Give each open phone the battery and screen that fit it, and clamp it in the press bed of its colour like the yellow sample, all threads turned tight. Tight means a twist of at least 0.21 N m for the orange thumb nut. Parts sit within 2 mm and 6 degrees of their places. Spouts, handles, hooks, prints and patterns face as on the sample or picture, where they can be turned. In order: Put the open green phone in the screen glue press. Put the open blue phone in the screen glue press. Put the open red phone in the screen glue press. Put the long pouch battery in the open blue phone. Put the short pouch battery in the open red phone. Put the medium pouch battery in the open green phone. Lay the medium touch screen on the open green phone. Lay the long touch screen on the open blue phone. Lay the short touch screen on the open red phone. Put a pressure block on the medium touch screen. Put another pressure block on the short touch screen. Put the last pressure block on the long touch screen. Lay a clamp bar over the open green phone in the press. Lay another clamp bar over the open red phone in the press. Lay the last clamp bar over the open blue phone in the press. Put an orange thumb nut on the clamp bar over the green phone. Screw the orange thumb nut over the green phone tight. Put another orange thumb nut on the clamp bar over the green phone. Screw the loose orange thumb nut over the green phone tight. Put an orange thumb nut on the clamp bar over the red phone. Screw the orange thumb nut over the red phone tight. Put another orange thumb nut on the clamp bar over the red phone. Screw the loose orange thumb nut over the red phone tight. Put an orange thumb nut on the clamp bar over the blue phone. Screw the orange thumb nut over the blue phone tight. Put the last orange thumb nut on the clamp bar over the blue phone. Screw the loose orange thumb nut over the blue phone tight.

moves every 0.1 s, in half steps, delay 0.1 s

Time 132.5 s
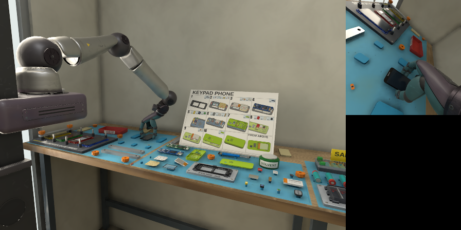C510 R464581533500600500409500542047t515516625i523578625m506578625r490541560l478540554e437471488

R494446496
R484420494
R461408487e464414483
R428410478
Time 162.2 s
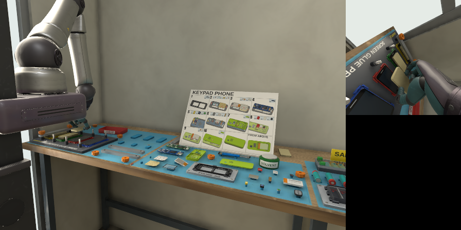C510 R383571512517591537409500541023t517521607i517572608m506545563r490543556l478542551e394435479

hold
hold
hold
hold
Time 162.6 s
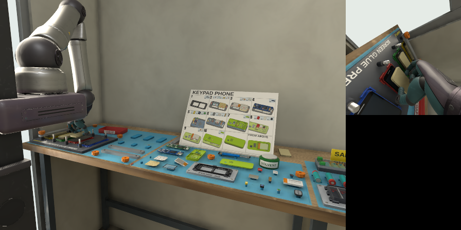C510 R382576512517591537409500541023t517520607i517572608m506545563r490543556l478542551e393440483

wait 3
R499504498
R500510500
R500518500
R500522500
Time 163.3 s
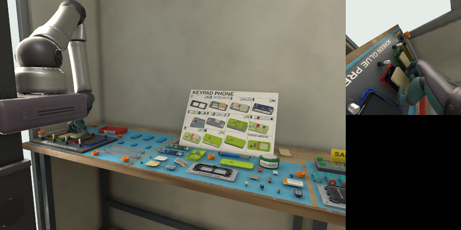C510 R382578512517591537409500541023t517520607i517572608m506545563r490543556l478542551e393441484

R501520497
R501516497
R501510497
hold
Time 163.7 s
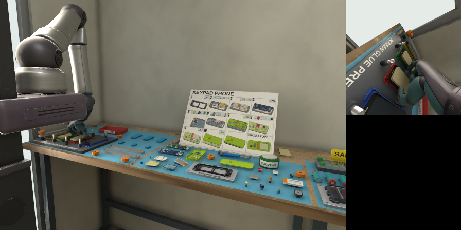C510 R382581512517591537409500541023t517520607i517572608m506545563r490543556l478542551e393444486

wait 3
Rt500503499i500497499
Rt501500500i500499500
Rt500498500i500502500
Rt499496500i500504500
Rt499495501i500504500
Rt500497500
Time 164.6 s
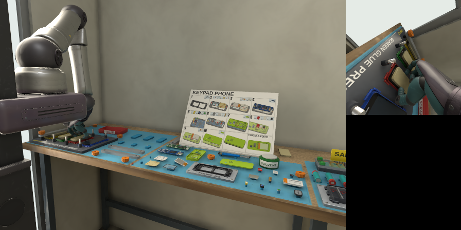C510 R382581512517591537409500541026t516518607i516575608m506545563r490543556l478542551e393445486

Ri499502500m500500501r500500501l500500501
Rm500499506r500500503l501498503
R501492497m500498507r500499503l501498505
R501484497498502501500t499500500m500499507r500498506l500499504
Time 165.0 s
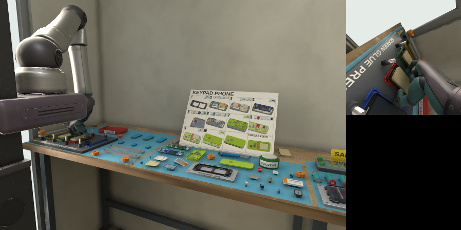C510 R382581512517591537409500541030t517516607i516578608m506544564r490542557l478541552e393445486

R501462497496502502500m500500506r500499504e504460474
R502432499493500503500r500500504l500500502e515430451
R520410500487504506500r500500502
R551402501484512507500r500500502l500500502
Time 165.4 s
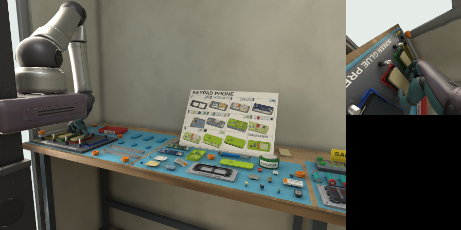C510 R382577512516592535409500542029t516516607i516578608m506543573r490541563l478540557e393441483

R591416502481526511500m500500501r500500502
R622442504479538512500l501500501
R640468504478548514500r500499501
R649486505477554517500r500499501l501499501
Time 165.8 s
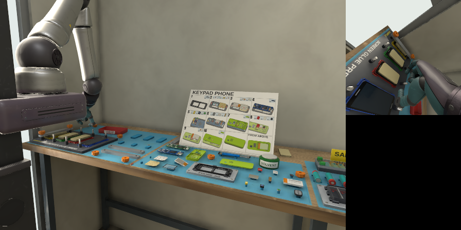C510 R392564512514596525414500551030t516516607i516578608m506543574r490541565l478540559e404428472

R654494505480558518500e575502486
R656496504480562520500
R656498504482564519500
R656498504487564519500
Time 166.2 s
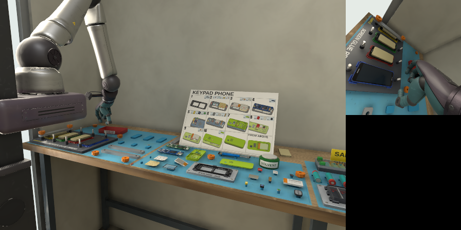C510 R415563513511599510432500573030t516516607i516578608m506543574r490540566l479539560e417427469

R657498501490564518500
R656498500493564514500
R656498500496562511500
R652498501498558505500
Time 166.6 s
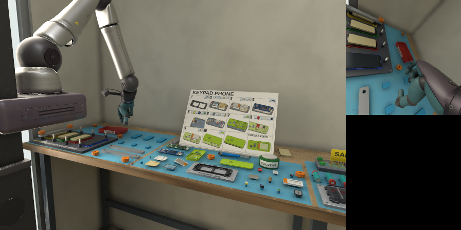C510 R438562513503600502461500592030t516516607i516578608m506543574r490540566l479539560e426429468

R642498499499550503500
R625498500500542500500
R596498498500530500500
R558498498
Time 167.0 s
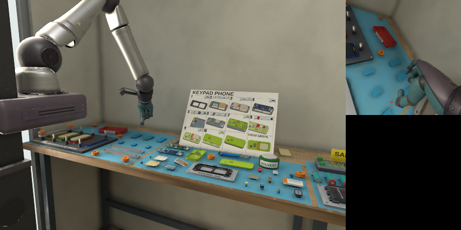C510 R460562513500600500488500599030t516516607i516578608m506543574r490540566l479539560e433432467

hold
hold
hold
hold
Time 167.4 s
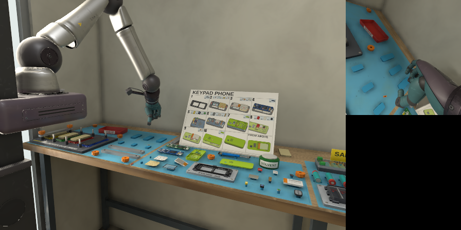C510 R468562513500600500496500600030t516516607i516578608m506543574r490540566l479539560e435433467

B500499500
B500495500
B500487500
B500476500
B500465500
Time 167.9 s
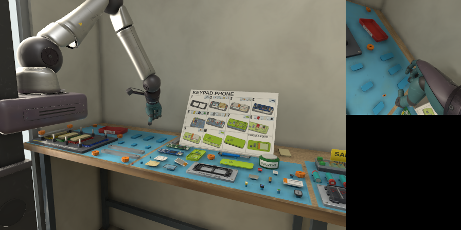C510 R469562513500600500495500600030t516516607i516578608m506543574r490540566l479539560e437433466

B500456500
B500449500
B500442500
B500436500
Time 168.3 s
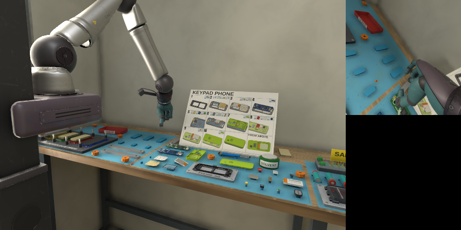C510 R485562505500600500496500600030t516516607i516578608m506543574r490540566l479539560e452433459

B500431500
B500429500
B500427500
B500427500
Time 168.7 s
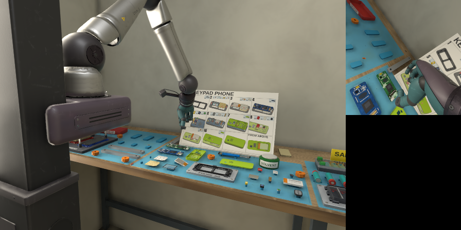C510 R510562494500600500495500600030t516516607i516578608m506543574r490540566l479539560e477433447

B500429500
B499432500
B499436500
B500441500
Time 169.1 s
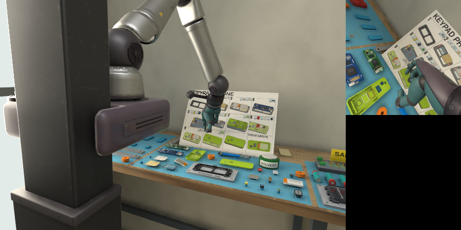C510 R536562481500600500495500600030t516516607i516578608m506543574r490540566l479539560e504433435

B500448500
R498500501 B500456500
B500465500
B500475500
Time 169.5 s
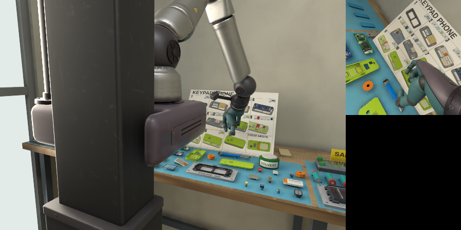C510 R556562471500600500495500600030t516516607i516578608m506543574r490540566l479539560e524433425

B500485500
hold
hold
hold
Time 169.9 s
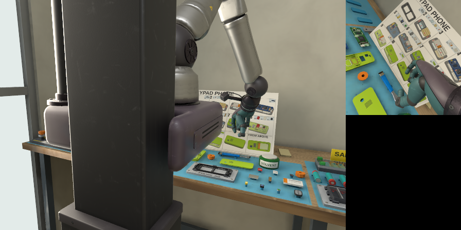C510 R563562468500600500495500600030t516516607i516578608m506543574r490540566l479539560e530433422

hold
hold
R501488497t499498502i499502503
R503478497501502502500t500494511i499511516
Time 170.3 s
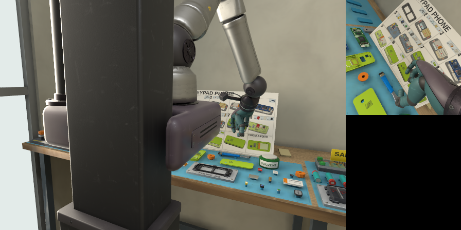C510 R562562469500600500495500600030t516516607i516578608m506543574r490540566l479539560e530433422

R525470487501506502500t500485516i499524516
R552470474500510504500t501478513
R590478457500514504500
R617488447499516507500i501501500
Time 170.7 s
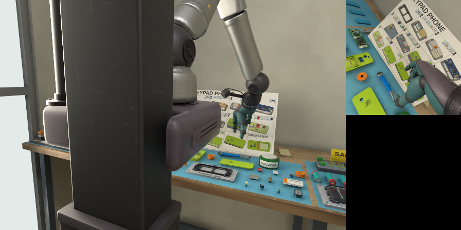C510 R565559467499600500498500600057t516500623i514602625m506543574r490540566l479539560e530431420

R636494441500520509500t499497500
R644498444500522509500
R650498454501522508500
R651498471501522508500
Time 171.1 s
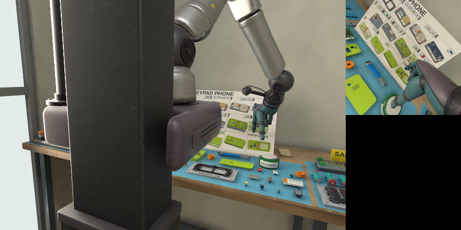C510 R584557460495600500507500600067t515490624i515603625m506543574r490540566l479539560e538435418

R649500500501522508500
R644500531501522508500
R623500572501522508500
R603502600502522505500
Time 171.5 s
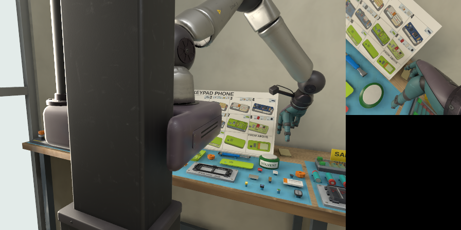C510 R607558458490600502519500598067t515490624i515603625m506543574r490540566l479539560e548445418

R579518620502520505500
R563536623502516504500
R542554597
R525562565502506499500
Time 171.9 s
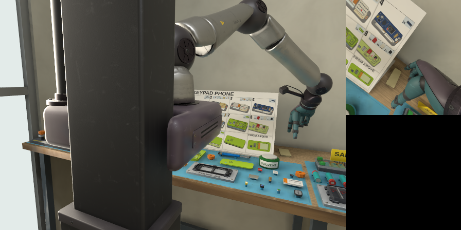C510 R622560474487599503529501596067t515490624i515603625m506543574r490540566l479539560e553460424

R510556533
R502542514
R500524504
hold
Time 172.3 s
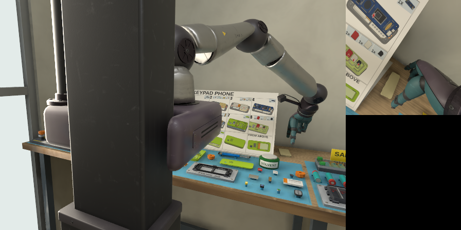C510 R625569482487599504532501595067t515490624i515603625m506543574r490540566l479539560e556472426

hold
hold
hold
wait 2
R496498500
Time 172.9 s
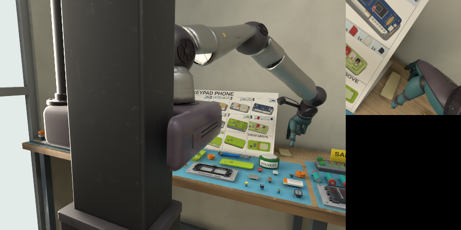C510 R625570482487599504532500595067t515490624i515603625m506543574r490540566l479539560e556473426

hold
R496498500
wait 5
R492506501
R486516504
